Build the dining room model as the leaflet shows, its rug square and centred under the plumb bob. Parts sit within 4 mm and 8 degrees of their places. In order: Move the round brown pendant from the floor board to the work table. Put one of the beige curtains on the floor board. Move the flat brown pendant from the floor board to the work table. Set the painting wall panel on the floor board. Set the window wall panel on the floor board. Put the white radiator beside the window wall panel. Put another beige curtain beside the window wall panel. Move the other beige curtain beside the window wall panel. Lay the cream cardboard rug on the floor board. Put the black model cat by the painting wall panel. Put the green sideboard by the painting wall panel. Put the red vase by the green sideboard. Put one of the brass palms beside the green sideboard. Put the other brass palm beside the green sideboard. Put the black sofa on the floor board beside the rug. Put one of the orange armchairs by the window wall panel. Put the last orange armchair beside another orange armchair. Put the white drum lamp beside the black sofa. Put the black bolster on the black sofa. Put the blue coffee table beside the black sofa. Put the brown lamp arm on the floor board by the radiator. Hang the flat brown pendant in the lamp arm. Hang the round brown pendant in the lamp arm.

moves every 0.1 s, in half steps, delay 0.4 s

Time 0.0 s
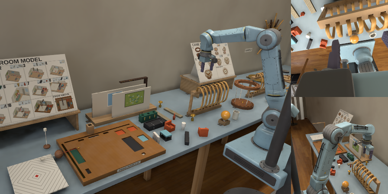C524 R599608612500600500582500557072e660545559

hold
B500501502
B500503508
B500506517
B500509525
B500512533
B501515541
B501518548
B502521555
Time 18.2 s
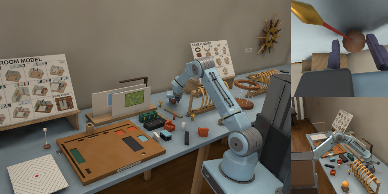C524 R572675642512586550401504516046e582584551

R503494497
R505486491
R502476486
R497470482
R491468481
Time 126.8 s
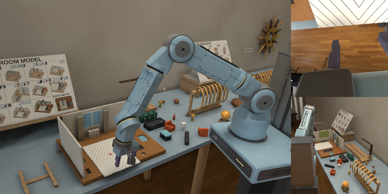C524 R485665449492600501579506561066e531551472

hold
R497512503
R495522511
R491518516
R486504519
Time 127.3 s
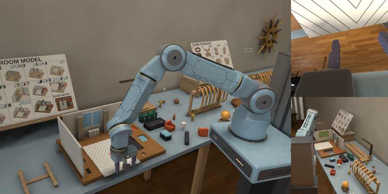C524 R486670449500600501582500558066e529555474

R484500521
R483500522
R484500521
R485500523
R485500523
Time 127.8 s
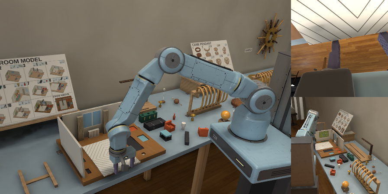C524 R483673453500600500581500558066e528559477

R484500521
R491500512
hold
R500500500
hold
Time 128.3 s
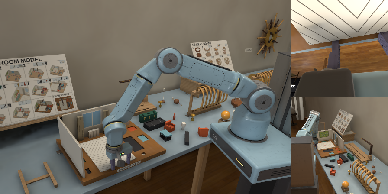C524 R479673459500600500582500558066e527560481

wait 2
R503484497
R504464493500502500460
R505436497500504500460
R509422505500508500460
R518422519500510500500
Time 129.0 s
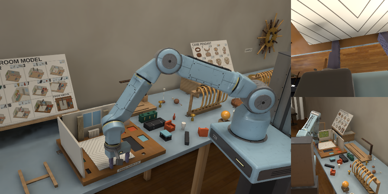C524 R479672460500600501581500558066e527560481

R528436535500512500500e531440531
R542456557500514500463
R558474576500518500500
R571488590500522500500
R579496598501526498500
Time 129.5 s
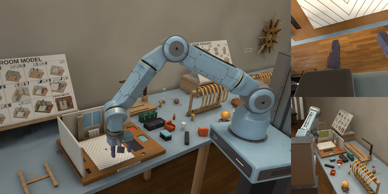C524 R483654463500600501586500551047e535544484

R582500603501530498500
R580500603500530500500
R573500605500530500500
R567500612500532500500e537482570
R551500618500534500500
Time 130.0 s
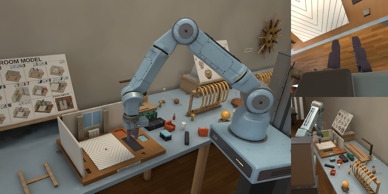C524 R502650487500600501595500531022e544530497

R539500623500534500500
R522500624501534498500
R506500628501534498500
R490502628500532500500
R478500627500530500500e519532574
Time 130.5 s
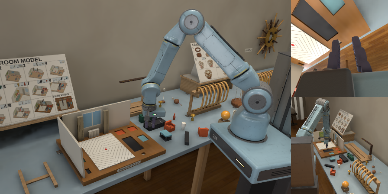C524 R518650518500600501600500501022e554526515

R472500625500530500500
R468500624500528500500
R466502623500528500500
R467502620500524500500
R473506605501520502500
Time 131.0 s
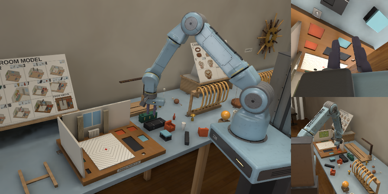C524 R515650552501600500596500472022e560533535

R479516583501516502500e498554537
R485536556500512500500e493558531
R491558533500510500500
R494570513502506501500
R497568503502504501500
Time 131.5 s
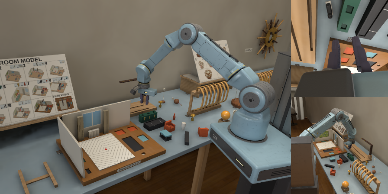C524 R508651580500600500588500453022e559548547

R500544500
hold
hold
hold
R500524500
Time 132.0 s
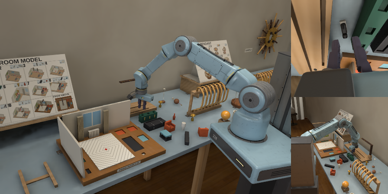C524 R507667586501600500585500447022e555561551

R501546498
R501548498
R500532500
R502516499
R503506497
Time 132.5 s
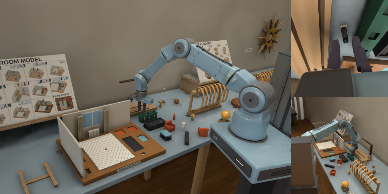C524 R507671586500600500585500447022e554565551

hold
hold
R500500500500500500478
hold
hold
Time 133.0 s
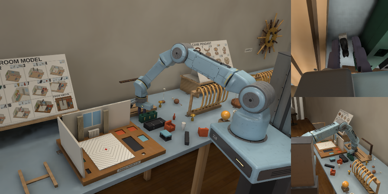C524 R507677586500600501585500447022e554568552

hold
hold
hold
hold
hold
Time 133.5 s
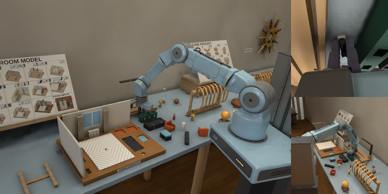C524 R507677586500600501585500447011e554568552

R501476502
R502452507
R513450522
R525466538e533482524
R550482553e544488535
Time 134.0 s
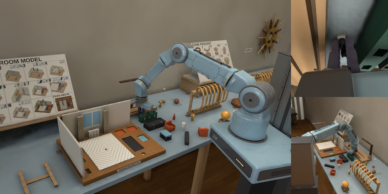C524 R507675586500600501585500447010e554567552

R569494558500498500500
R576498548500480500500
R571498530500460500500
R563498511500444500500
R556500501500436500500
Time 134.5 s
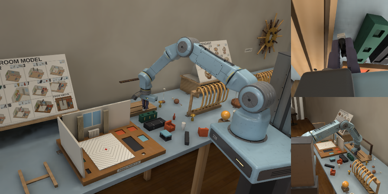C524 R519667598500600501586500449010e563561557

R554500494501432498500
R550500491501432498500
R541508493498442499500
R533516494498454499500e532504519
R518534497500470500500
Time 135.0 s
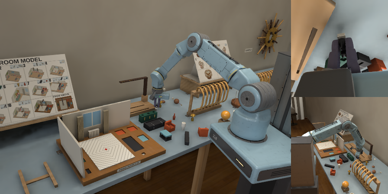C524 R536667600501600501600499503010e576555564

R504546499500484500500
R500534500500492500500
hold
hold
hold
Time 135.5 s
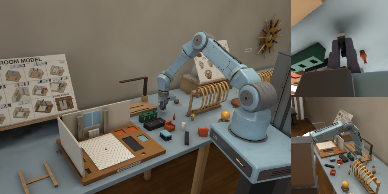C524 R541674598501600500594499534010e582558568

R500508500504500501500
R500514500508498502500
R500512500508498502500
hold
hold
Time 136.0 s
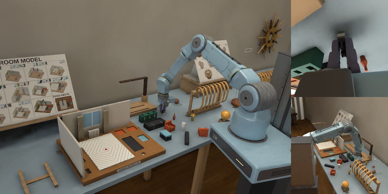C524 R542676599500600502594499535010e581559568

hold
hold
R500500500500500500511
hold
hold
hold
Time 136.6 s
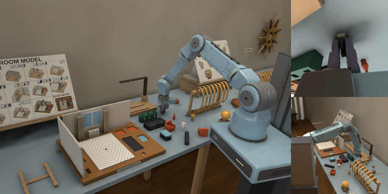C524 R541677599499600505593499536010e579559568

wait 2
R498494499
R494484498
R497474497
R499466498
R501462498
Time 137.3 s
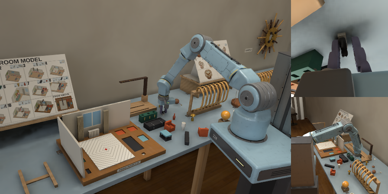C524 R541676599499600505593499536022e579559568

R501464498497506503500
R499470498493524517500
R497478495491544533500
R499484489487560540500
R500490485483566541500
